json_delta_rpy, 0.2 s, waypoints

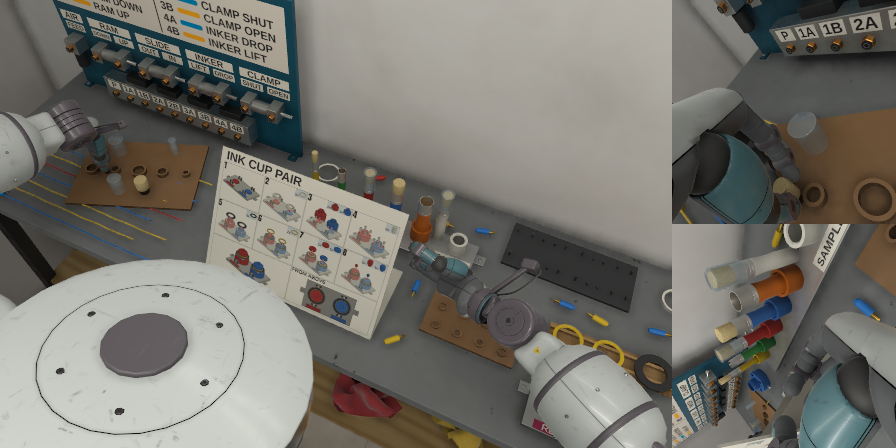R 631 4 190, -2 97 26, 45 24 -86, 11, tips 24 36 133, 26 80 136, 9 55 93. L 528 807 51, 1 0 -100, -49 -87 0, 11, tips 21 -41 153, 34 -72 155, 9 -73 154. Base. Camera 40 -209 1059, 51 33 -80, 55 -84 1

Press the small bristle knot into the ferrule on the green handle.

{"right": {"position": {"x": 0.2, "y": 0.7, "z": 0.3}, "rotation": {"roll": 0.0, "pitch": 0.2, "yaw": 0.0}, "thumb": {"thumb_x": 0.0, "thumb_y": 0.7, "thumb_z": 0.0}, "index": {"index_x": 0.0, "index_y": 0.0, "index_z": -0.1}, "middle": {"middle_x": 0.0, "middle_y": 0.0, "middle_z": 0.1}}, "left": {"position": {"x": 0.0, "y": 0.0, "z": 50.0}, "rotation": {"roll": 0.1, "pitch": -0.2, "yaw": -0.1}, "grip": 0.00, "thumb": {"thumb_x": 1.0, "thumb_y": -6.8, "thumb_z": -1.8}, "index": {"index_x": -1.0, "index_y": 4.9, "index_z": -0.9}, "middle": {"middle_x": 0.0, "middle_y": 1.5, "middle_z": -0.9}}}
